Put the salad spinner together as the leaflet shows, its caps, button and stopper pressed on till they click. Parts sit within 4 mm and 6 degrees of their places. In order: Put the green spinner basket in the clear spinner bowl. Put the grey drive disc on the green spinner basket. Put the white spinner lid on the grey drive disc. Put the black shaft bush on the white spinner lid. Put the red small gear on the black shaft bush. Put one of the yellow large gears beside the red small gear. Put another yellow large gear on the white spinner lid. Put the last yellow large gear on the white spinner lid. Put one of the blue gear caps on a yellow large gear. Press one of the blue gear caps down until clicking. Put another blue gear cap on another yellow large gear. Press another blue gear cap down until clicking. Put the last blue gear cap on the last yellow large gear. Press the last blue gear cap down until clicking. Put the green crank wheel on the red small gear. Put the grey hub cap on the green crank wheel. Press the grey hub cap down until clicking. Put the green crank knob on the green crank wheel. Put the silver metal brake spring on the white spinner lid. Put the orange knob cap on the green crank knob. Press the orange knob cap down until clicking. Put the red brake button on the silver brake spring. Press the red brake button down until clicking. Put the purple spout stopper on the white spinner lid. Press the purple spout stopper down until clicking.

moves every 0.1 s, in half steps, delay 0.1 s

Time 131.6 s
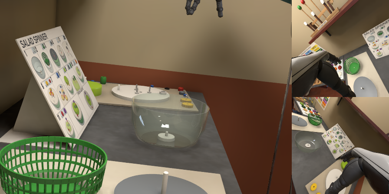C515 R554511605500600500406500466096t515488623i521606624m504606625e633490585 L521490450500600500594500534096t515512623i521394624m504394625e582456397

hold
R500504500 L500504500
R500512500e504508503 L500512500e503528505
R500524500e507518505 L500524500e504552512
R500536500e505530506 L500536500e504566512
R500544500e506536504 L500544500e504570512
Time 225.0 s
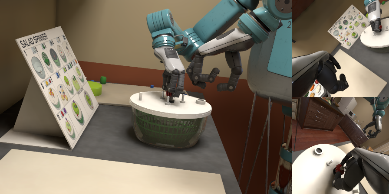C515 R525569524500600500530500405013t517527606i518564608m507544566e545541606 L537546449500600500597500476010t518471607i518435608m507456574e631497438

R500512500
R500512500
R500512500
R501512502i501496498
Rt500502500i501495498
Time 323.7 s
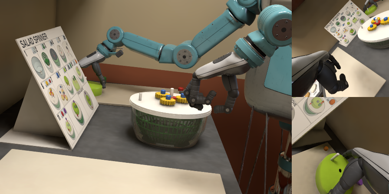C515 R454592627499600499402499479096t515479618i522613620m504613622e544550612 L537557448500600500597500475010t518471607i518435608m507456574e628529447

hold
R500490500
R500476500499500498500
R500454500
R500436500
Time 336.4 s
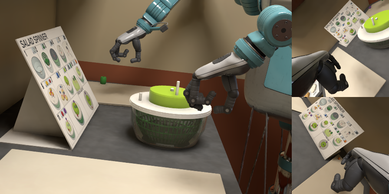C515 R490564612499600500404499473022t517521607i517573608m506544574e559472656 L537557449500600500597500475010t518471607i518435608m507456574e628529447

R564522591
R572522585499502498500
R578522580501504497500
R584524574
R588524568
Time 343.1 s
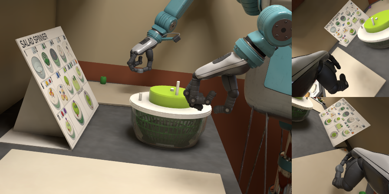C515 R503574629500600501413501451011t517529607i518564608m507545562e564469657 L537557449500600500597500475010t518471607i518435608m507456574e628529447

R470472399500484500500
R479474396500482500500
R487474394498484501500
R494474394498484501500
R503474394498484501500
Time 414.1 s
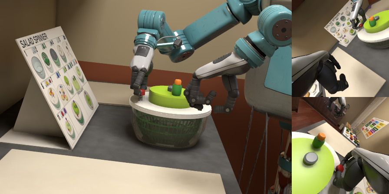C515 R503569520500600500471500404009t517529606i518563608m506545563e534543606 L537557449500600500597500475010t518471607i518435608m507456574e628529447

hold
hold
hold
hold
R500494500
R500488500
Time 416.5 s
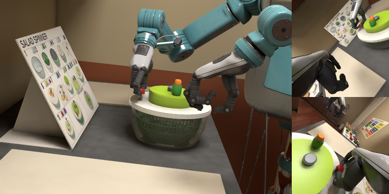C515 R503568519500600500471500404009t517530606i518563608m506545563e534542605 L537557449500600500597500475010t518471607i518435608m507456574e628529447

R500498500
hold
hold
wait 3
R500494500
R500490500
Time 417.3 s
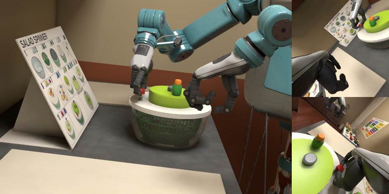C515 R503568519500600500471500404009t517530606i518563608m506545563e534542606 L537557449500600500597500475010t518471607i518435608m507456574e628529447

R500488500
R500488500
hold
hold
hold
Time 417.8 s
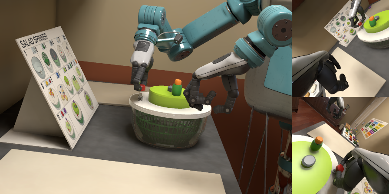C515 R503566519500600500471500404009t517530606i518563608m506545563e533542605 L537557449500600500597500475010t518471607i518435608m507456574e628529447

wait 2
R500504500
R500508500
R499508498
R499506498
R500504500
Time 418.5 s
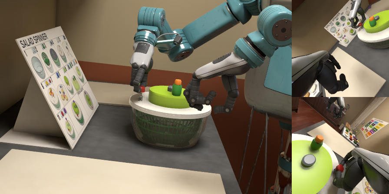C515 R502567519500600500471500404009t517530606i518563608m506545563e534542605 L537557449500600500597500475010t518471607i518435608m507456574e628529447

hold
hold
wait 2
R500502500
R500504500
R500506500
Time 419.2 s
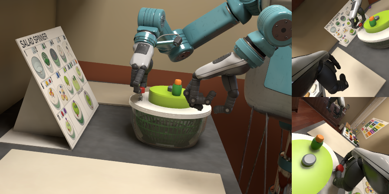C515 R502567519500600500471500404009t517530606i518563608m506545563e534542605 L537557449500600500597500475010t518471607i518435608m507456574e628529447

hold
R500504500
R500504500
R500506500
Rt501503499
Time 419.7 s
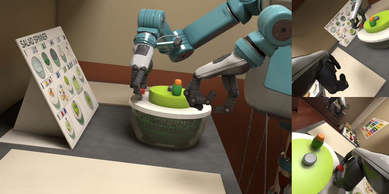C515 R503568519500600500471500404009t517530606i518563608m506545563e534542605 L537557449500600500597500475010t518471607i518435608m507456574e628529447

R500504500
R499496498
R500494500
R501498502
R501502502
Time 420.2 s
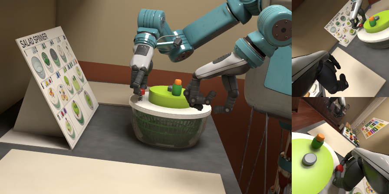C515 R503568519500600500471500404010t518529607i518563608m506545563e534542605 L537557449500600500597500475010t518471607i518435608m507456574e628529447

R500504500
R500504500
R500504500
R500504500
R500504500
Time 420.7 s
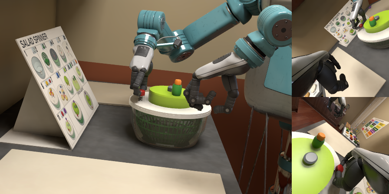C515 R503569519500600500471500404010t518529607i518563608m506545563e534543606 L537557449500600500597500475010t518471607i518435608m507456574e628529447

R500506500
hold
R500506500
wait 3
R500504500
hold
R498502501
R501500502
hold
R502498499
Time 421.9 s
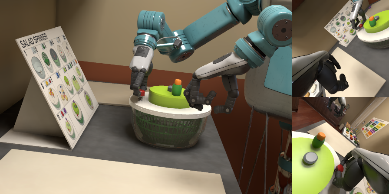C515 R503569519500600500471500404010t518529607i518563608m506545563e534543606 L537557449500600500597500475010t518471607i518435608m507456574e628529447

R499498498
R498500496499498498500
R499502498
R500502500500500500500
R500504500
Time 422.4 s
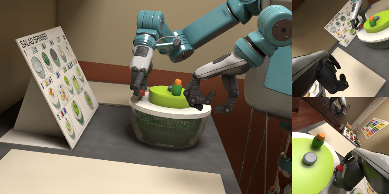C515 R503569519500600500472500404010t518529607i518563608m506545563e534543605 L537557449500600500597500475010t518471607i518435608m507456574e628529447

hold
R500504500
hold
R500502500
R497500499
R496500502
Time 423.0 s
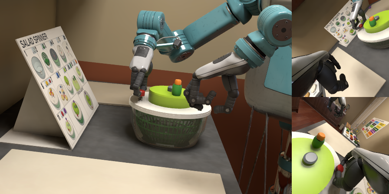C515 R503569519500600500472500404010t518529607i518563608m506545563e534543605 L537557449500600500597500475010t518471607i518435608m507456574e628529447

R497498504t499504497
R499498503
R502500499
R501504497
hold
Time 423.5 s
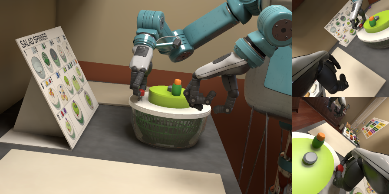C515 R502569519500600500472500404009t517529607i518563608m506545563e534543606 L537557449500600500597500475010t518471607i518435608m507456574e628529447

R500504500
R500506500
R498506501
R499504503
R501500502
hold
R502502499
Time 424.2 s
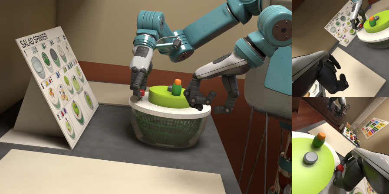C515 R502569519500600500472500404009t517530606i518563608m506545563e534543606 L537557449500600500597500475010t518471607i518435608m507456574e628529447

R500504500
hold
R500506500
R501504502
R503502501
hold
R500502500
R500504500
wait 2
R504502498
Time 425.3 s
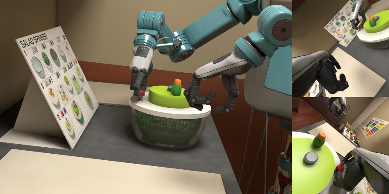C515 R503569519500600500472500404009t516530606i518563608m506545563e534543606 L537557449500600500597500475010t518471607i518435608m507456574e628529447

R502502499
Rt501503499
hold
R500504500
hold
hold
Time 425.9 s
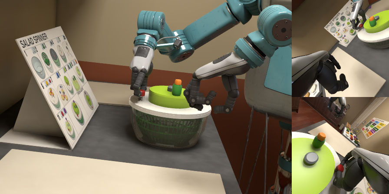C515 R503569519500600500472500404009t517530606i518563608m506545563e534543606 L537557449500600500597500475010t518471607i518435608m507456574e628529447

R500502496
hold
R501500497
R497498499
R496498497
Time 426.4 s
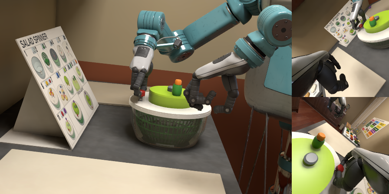C515 R503569519500600500472500404009t517530607i518563608m506545563e534543605 L537557449500600500597500475010t518471607i518435608m507456574e628529447

hold
R497498499
hold
R497500499
R500502500
R500504500
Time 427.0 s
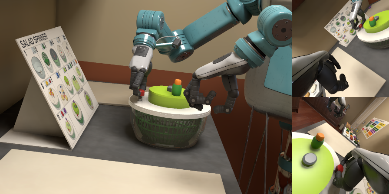C515 R502569519500600500472500404010t517529607i518563608m506545563e534543605 L537557449500600500597500475010t518471607i518435608m507456574e628529447

R500506500
R500506500
R501506502
hold
R497504504
R496502506
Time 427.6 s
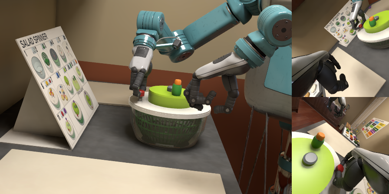C515 R502569519500600500472500404009t517529607i518563608m506545563e534543605 L537557449500600500597500475010t518471607i518435608m507456574e628529447

R498500505
R500498504
R500500504
R499502503
R498504501
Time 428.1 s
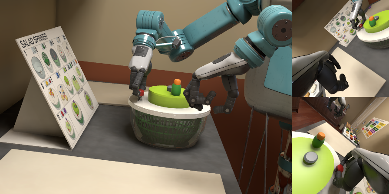C515 R502569520500600500472500404009t517529607i518563608m506545563e534542606 L537557449500600500597500475010t518471607i518435608m507456574e628529447

hold
R499504498
hold
R503500501
hold
hold
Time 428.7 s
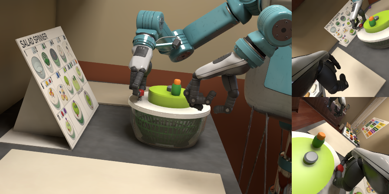C515 R502569520500600500472500404009t517529607i518563608m506545563e534542606 L537557449500600500597500475010t518471607i518435608m507456574e628529447

R503498501
R504498503
R503500501
R500502500
R500504500
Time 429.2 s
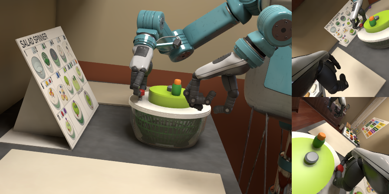C515 R503569520500600500472500404009t517529607i518563608m506545563e534542606 L537557449500600500597500475010t518471607i518435608m507456574e628529447

R500506500
hold
R500504500
R500502500
R503500501
R504500500
R504498498t501504497
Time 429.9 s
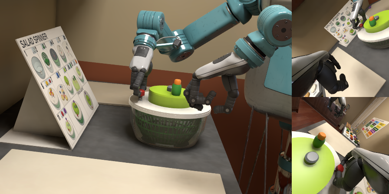C515 R503569520500600500472500404009t517529607i518563608m506545563e534542606 L537557449500600500597500475010t518471607i518435608m507456574e628529447

hold
R502500499
R500502500
hold
R500504500
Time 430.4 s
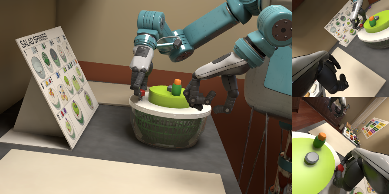C515 R503569520500600500472500404009t517530606i518563608m506545563e534543606 L537557449500600500597500475010t518471607i518435608m507456574e628529447

hold
R502504499
R504504500
R505502497
R503500496
R499502498
hold
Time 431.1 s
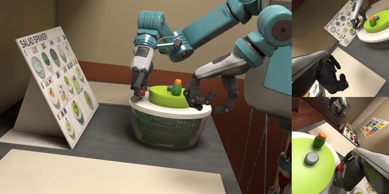C515 R503569520500600500472500404009t517530606i518563608m506545563e534543606 L537557449500600500597500475010t518471607i518435608m507456574e628529447

R500504500
hold
R500506500
R502504499
R504502496
hold
R502498495
R502498499
